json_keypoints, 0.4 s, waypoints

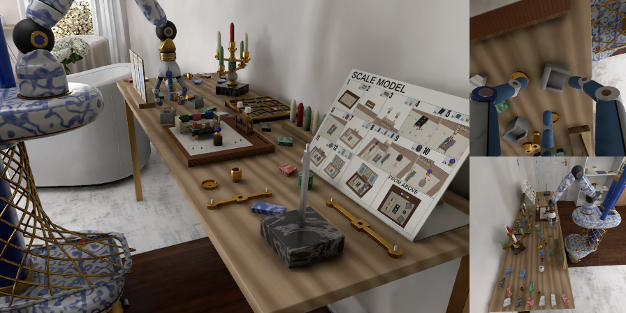R 478 68 843, 0 0 -100, -72 70 0, 75, tips 0 -45 146, 40 23 147, -40 23 147. Base. Camera 147 -1327 1231, 36 84 -40, 92 -39 0
{"arm": {"points": [478.4, 68.4, 963.3, 512.6, 35.0, 843.4, 444.3, 101.4, 843.2], "thumb": [0.0, -45.4, 146.2], "index": [40.0, 22.6, 146.6], "middle": [-39.6, 22.7, 146.6]}, "base": [0.0, 0.0, 0.000]}

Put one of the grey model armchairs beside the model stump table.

{"arm": {"points": [481.9, 55.8, 951.2, 522.7, 30.5, 831.3, 441.0, 80.6, 831.2], "thumb": [0.0, -45.2, 146.2], "index": [40.3, 22.7, 146.7], "middle": [-39.9, 22.8, 146.7]}, "base": [-0.1, -0.6, 0.000]}
